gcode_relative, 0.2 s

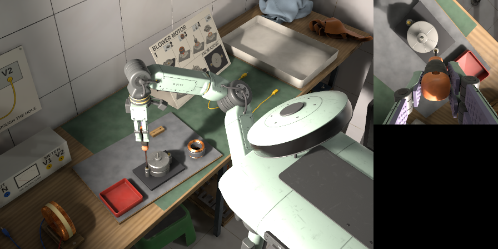R 632 113 1105, 0 0 -100, -72 69 0, 31. Base. Camera -247 676 2148, 54 -47 -70, -65 -76 0

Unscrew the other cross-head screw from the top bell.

G91 G1 X-0.2 Y-0.4 Z4.0 A0.0 B0.1 C-5.5 S21.8
